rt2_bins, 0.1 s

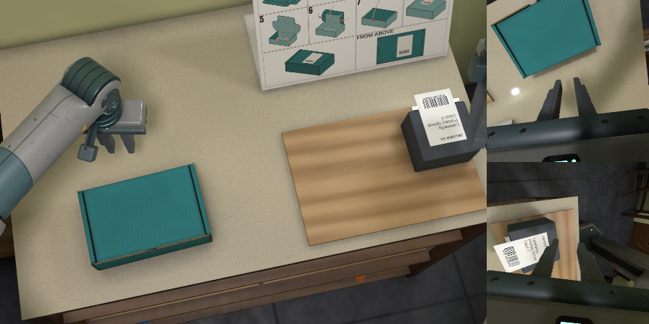R 592 -534 163, -48 14 -87, -83 24 50, 40. L 717 118 161, 0 0 -100, 23 97 0, 25. Base. Camera 255 -6 1324, 31 -7 -95, -22 -97 0

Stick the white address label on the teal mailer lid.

0 128 128 128 128 128 128 175 128 128 128 128 128 128 204 128 126 129
